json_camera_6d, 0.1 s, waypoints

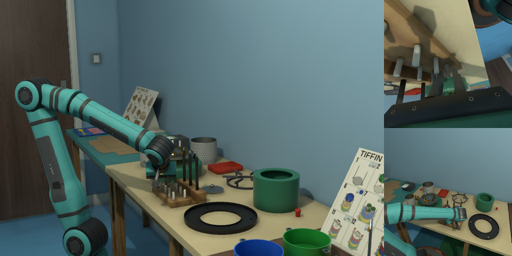R -117 216 1781, -2 62 78, -100 3 -5, 22. Camera 614, -2 -98 -20
{"arm": {"position": [-0.117, 0.216, 1.781], "rotation": [0.054, 0.782, -0.620, -0.998, 0.029, -0.052], "gripper": 0.022}}

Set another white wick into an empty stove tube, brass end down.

{"arm": {"position": [-0.117, 0.216, 1.781], "rotation": [0.055, 0.782, -0.620, -0.998, 0.030, -0.051], "gripper": 0.003}}
